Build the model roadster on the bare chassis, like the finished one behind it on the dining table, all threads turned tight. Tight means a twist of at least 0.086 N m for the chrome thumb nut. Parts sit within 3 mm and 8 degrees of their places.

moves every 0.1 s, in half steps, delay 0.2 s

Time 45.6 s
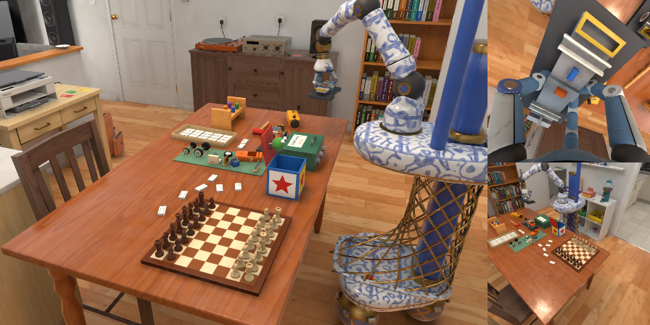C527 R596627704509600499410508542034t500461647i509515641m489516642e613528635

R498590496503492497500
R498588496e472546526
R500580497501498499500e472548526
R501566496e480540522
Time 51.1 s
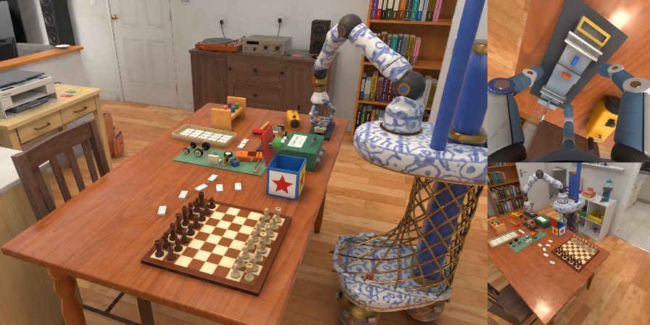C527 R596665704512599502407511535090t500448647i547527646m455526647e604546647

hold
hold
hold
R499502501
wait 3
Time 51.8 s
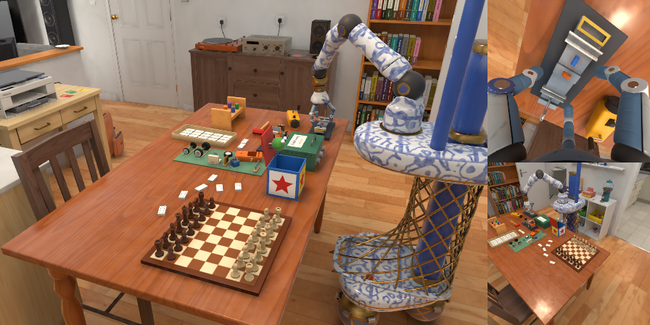C527 R596665704512599502407511535088t500448647i545526646m455526647e603546647

R500486500t500494500i505503500m495503500
R500470500t500489500i510506500m490506500
R500448500500494500500t500486500i512508500m488507500
R496432496499486499500
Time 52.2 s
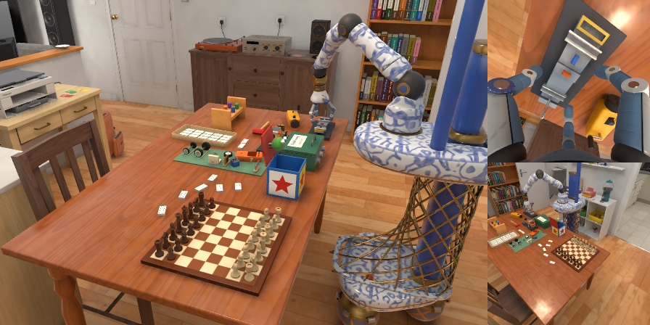C527 R596662704512599502407511535099t500442647i550528646m450529647e604544646

R468428479498472496500
R437438463498456496500i502501500
R413466447500446494500
R400490438498442493500
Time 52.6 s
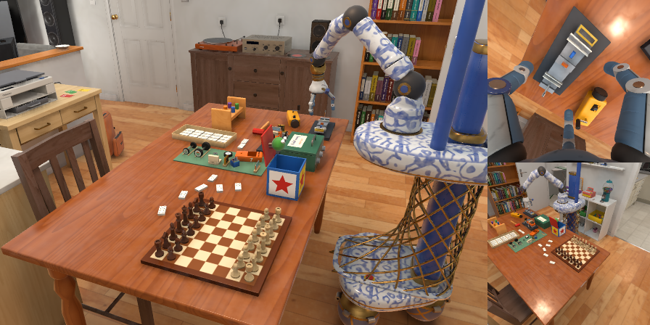C527 R589647700513599504402513514118t500433647i558534646m442533647e606536638

R396498437498438493500
R397500438501436493500
R401500439501436493500
R406502441501434493500
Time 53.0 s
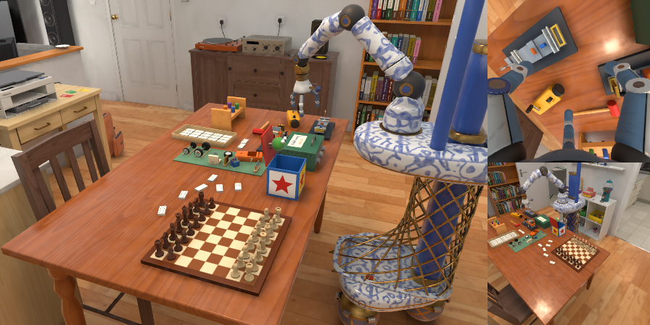C527 R566646687515598511407518467119t500432647i558534646m442533647e599536629

R410500445502434494500e469512462
R413500444504436496500
R413500444505436497500
R415500446505434497500
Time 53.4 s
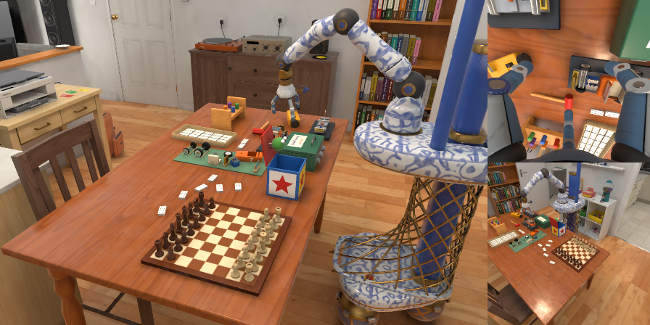C527 R546646674513597520436524427119t500432647i558534646m442533647e592539622

R415500446505434497500
R415500446507436498500
R416500447508436499500
R416500447508434499500
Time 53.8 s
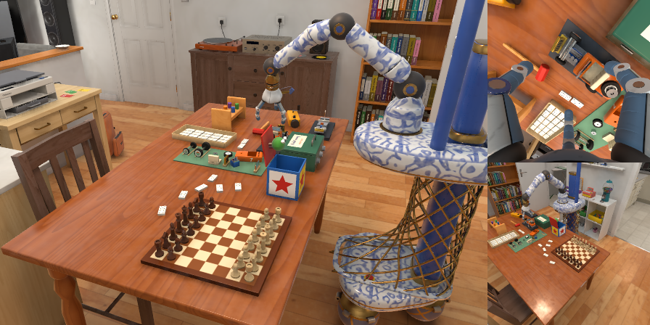C527 R526646663504596528480529406119t500432647i558534646m442533647e587543616

R415500446507434501500
R413500444507434501500
R410500445507434504500
R406500443507436504500
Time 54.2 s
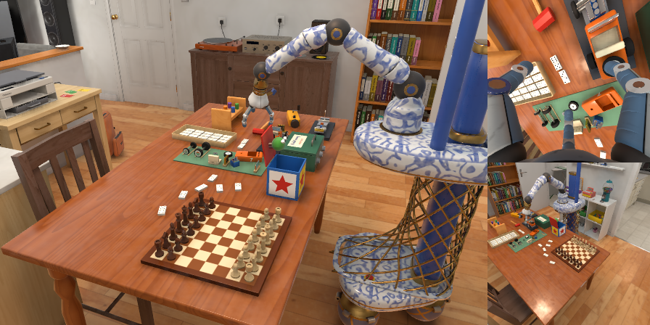C527 R507646651489594532528534410119t500432647i558534646m442533647e583548613

R404500442506436505500
R400502441506436505500
R400506441505440507500
R407516445505446507500
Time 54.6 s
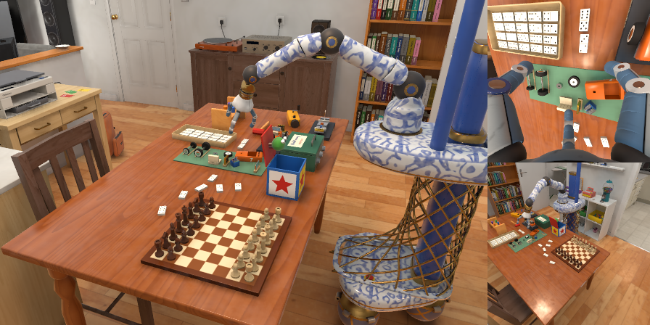C527 R487646639474593528563538432119t500432647i558534646m442533647e579554612

R435538464502456507500
R468556482500468506500
R488552495500478506500
R497536500500488503500
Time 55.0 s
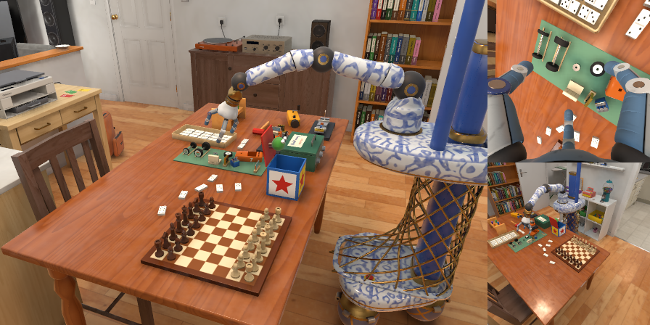C527 R470653629462591517583542463119t500432647i558534646m442533647e572574613

R500518503
R501506501499498501500
hold
R500498500
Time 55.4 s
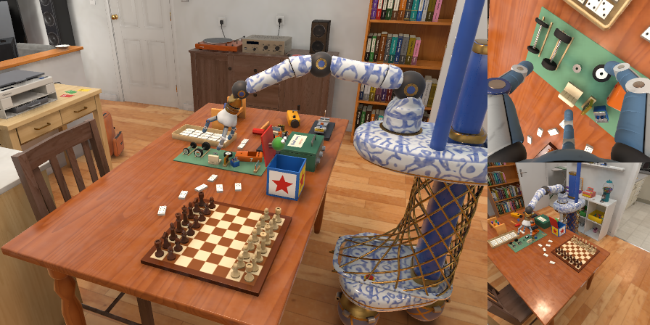C527 R469659629460590515585543469119t500432647i558534646m442533647e571576614

hold
R500500500
hold
B505500500
B512500500
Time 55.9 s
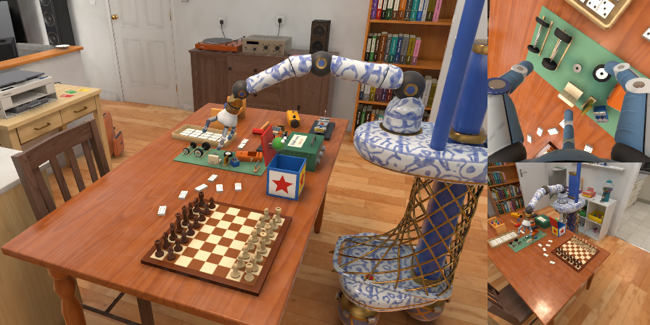C527 R469658629460590515585543469119t500432647i558534646m442533647e571576614

B521500500
B527500500
B532500500
B534500500
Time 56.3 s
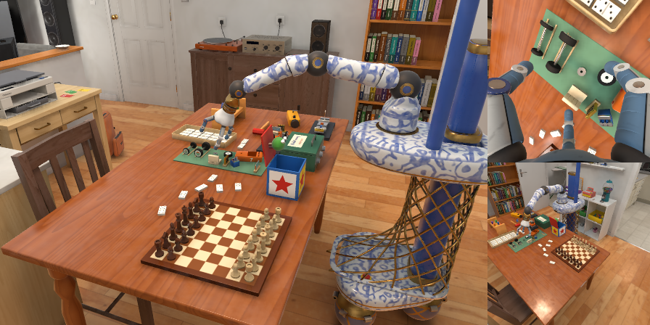C527 R465658631459590515585543468119t500432647i558534646m442533647e567576616

B534500500
B531500500
B526500500
B519500500
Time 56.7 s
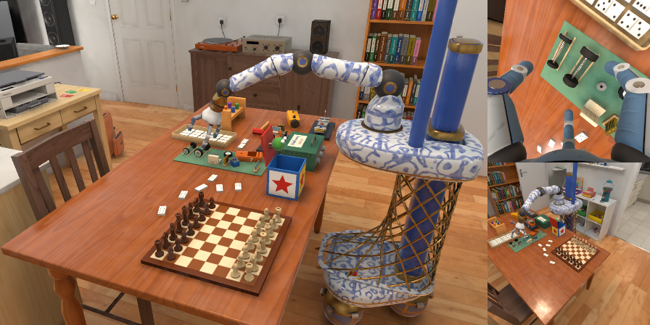C527 R449659636460590515585543468119t500432647i558534646m442533647e550576622

B511500500
hold
hold
hold
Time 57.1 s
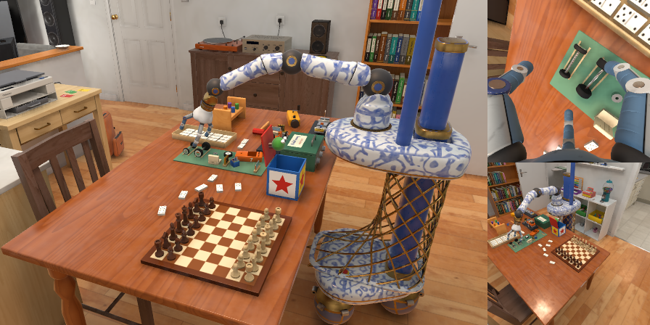C527 R442659639460590515585543468119t500432647i558534646m442533647e545576624

hold
R505490510500500497500
R509482516498500496500
R508492515
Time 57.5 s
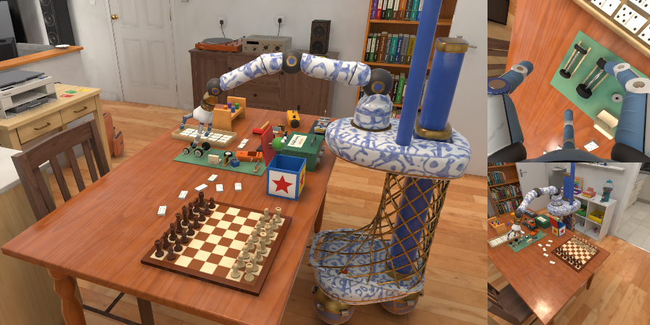C527 R443658639460590515585543468119t500432647i558534646m442533647e545575624

R506506511
R503510505
R501506501
R500504500
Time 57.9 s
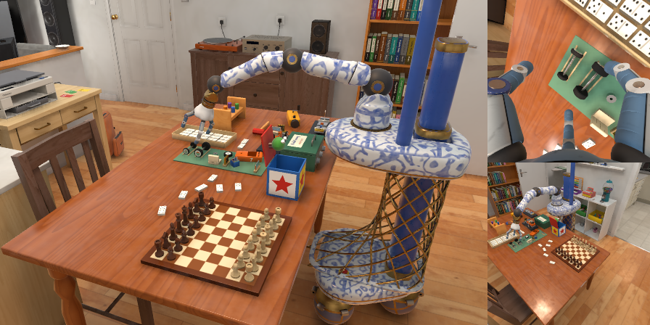C527 R444658642461591514585541468119t500432647i558534646m442533647e545575626

hold
hold
hold
R500508500501500499500
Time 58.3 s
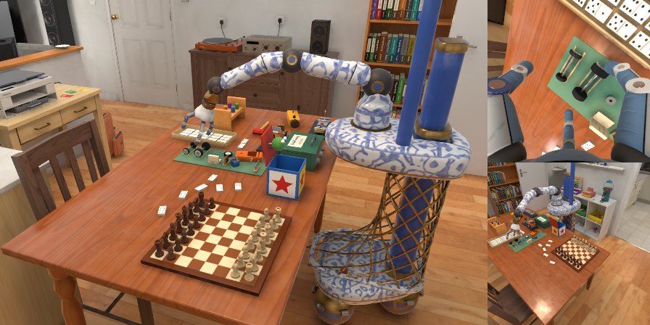C527 R444658642461591514585541468119t500432647i558534646m442533647e545575626

R501518501
R501532501
R501540501500502500500
R503542500
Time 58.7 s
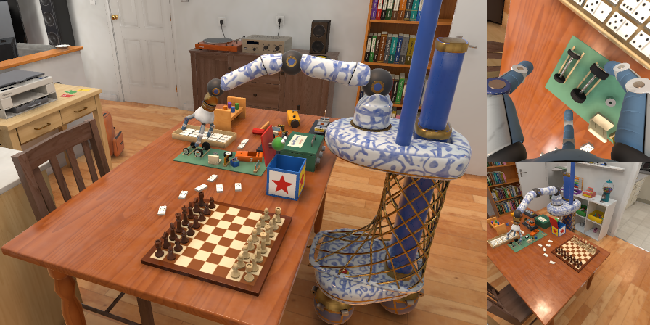C527 R444662642462591515586541468119t500432647i558534646m442533647e545578626

R501538501
R501528501
R500518500
R500510500
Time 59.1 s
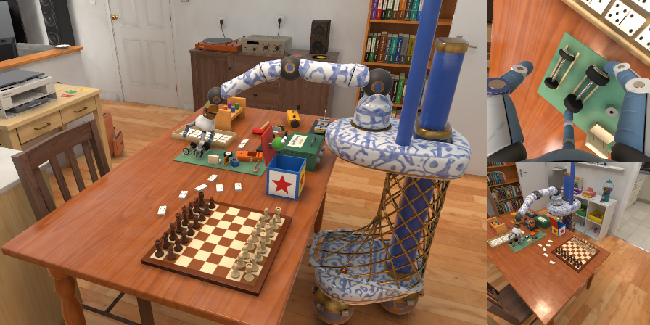C527 R445671642462591515585541468119t500432647i558534646m442533647e544584625

hold
hold
hold
hold
Rt500504500i497498500m502499500
